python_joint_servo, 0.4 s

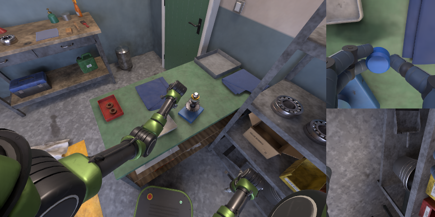R joints 41 -20 105 0 -100 0, 288 -399 722, 32 -27 -91, 68 -60 42, 126, tips 0 -75 146, 12 74 147, -12 74 147. L joints -21 35 63 -31 -72 -127, 695 40 887, 1 0 -100, 88 47 0, 21, tips 0 18 144, 12 -18 146, -12 -22 146. Torso joints 646. Base. Camera 106 10 1642, 58 9 -81, 15 -99 0
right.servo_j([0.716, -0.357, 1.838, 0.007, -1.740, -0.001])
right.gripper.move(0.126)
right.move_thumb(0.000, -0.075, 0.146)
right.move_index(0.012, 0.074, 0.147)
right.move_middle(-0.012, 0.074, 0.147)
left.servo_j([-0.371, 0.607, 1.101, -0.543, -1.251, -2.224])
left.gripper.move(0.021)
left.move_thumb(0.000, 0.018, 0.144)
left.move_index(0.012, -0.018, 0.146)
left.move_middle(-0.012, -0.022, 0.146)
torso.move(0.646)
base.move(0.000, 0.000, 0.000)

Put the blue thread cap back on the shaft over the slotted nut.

left.servo_j([-0.380, 0.675, 1.317, -0.518, -1.504, -2.365])
left.gripper.move(0.006)
left.move_thumb(0.000, -0.014, 0.126)
left.move_index(0.012, 0.008, 0.134)
left.move_middle(-0.012, 0.007, 0.133)
